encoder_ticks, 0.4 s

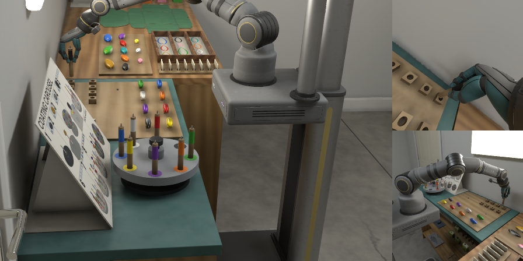R joints 49 64 46 60 -41 34 -3, 641 -236 112, 0 0 -100, 99 -12 0, 7, tips 13 28 105, 20 46 106, 6 48 105. Torso joints 582. Base. Camera 529 1759 785, -15 -89 -43, -99 14 5
2608,2777,2567,2730,1578,2432,2017,7,13,28,105,20,46,106,6,48,105,582,0,0,2048

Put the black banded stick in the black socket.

2669,2643,2646,3004,1561,2370,2031,0,14,33,103,20,43,105,5,45,104,582,0,0,2048
